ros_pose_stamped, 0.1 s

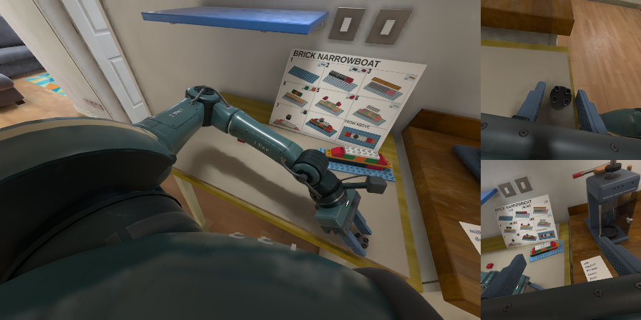R 346 -274 388, 87 33 -38, 34 -94 -5, 110. L 357 -76 36, 2 -79 -62, -100 -3 0, 46. Base. Head 41 47. Camera 89 52 423, 51 45 -73, 66 -75 0
right_pose: {position: {x: 0.3463, y: -0.2737, z: 0.3876}, orientation: {x: -0.819, y: -0.128, z: -0.547, w: 0.116}}
right_gripper: {position: 0.1100}
left_pose: {position: {x: 0.3568, y: -0.0764, z: 0.0363}, orientation: {x: 0.644, y: -0.627, z: 0.314, w: 0.305}}
left_gripper: {position: 0.0459}
base: {forward: 0.0000, left: 0.0000, turn_left: 0.000}
head: {pan: 0.719, tilt: 0.818}

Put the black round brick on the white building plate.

right_pose: {position: {x: 0.3463, y: -0.2737, z: 0.3875}, orientation: {x: -0.819, y: -0.128, z: -0.547, w: 0.116}}
left_gripper: {position: 0.0060}
base: {forward: -0.0001, left: 0.0001, turn_left: 0.000}
head: {pan: 0.716, tilt: 0.818}
